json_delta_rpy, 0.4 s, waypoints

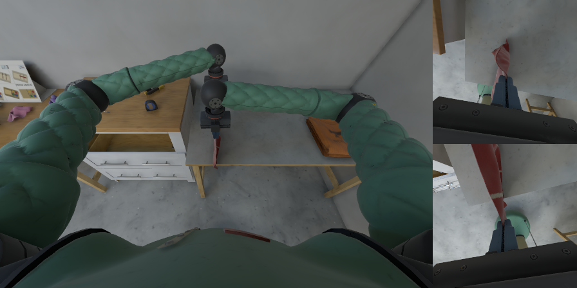R 541 0 1079, 5 -3 -100, 0 -100 3, 2. L 784 -2 1081, -7 -2 -100, 0 -100 2, 2. Base. Head 0 53. Camera 141 -1 1553, 60 0 -80, 0 -100 0

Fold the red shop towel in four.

{"right": {"position": {"x": -0.1, "y": 23.4, "z": -23.2}, "rotation": {"roll": -2.8, "pitch": 0.0, "yaw": -0.3}, "grip": 0.00}, "left": {"position": {"x": 0.2, "y": 24.1, "z": -24.0}, "rotation": {"roll": -3.1, "pitch": -0.1, "yaw": 0.2}, "grip": 0.00}, "head": {"pan": -0.1, "tilt": 0.0}}
